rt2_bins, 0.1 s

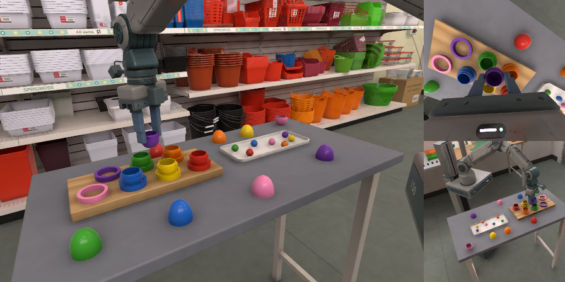R 697 -15 105, 0 0 -100, 0 -100 0, 43. Base. Camera 291 424 304, 44 -82 -36, -89 -46 -4

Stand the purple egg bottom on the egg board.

0 139 144 126 128 128 128 160 128 128 128
